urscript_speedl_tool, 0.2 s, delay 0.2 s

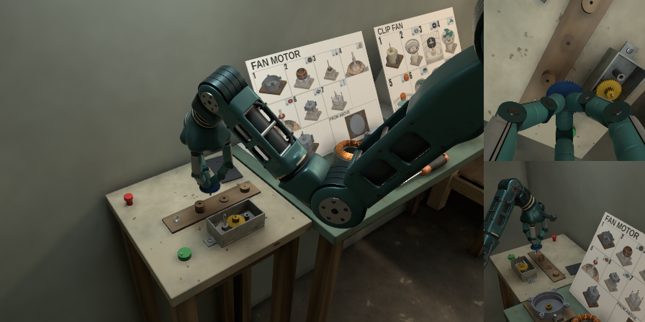R -74 501 650, 0 100 1, 57 1 -82, 0, tips 0 -8 153, 8 5 152, -7 4 153. Base. Camera 606, 0 57 82, 100 1 0

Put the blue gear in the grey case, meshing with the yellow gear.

speedl(in_tool([0.085, 0.122, 0.028, 0.00, 0.00, 0.00]), a=5)
rq_move(255)
set_thumb([0.000, 0.010, -0.009])
set_index([-0.013, -0.007, -0.008])
set_middle([0.012, -0.004, -0.007])
set_base([0.000, 0.000, 0.00])
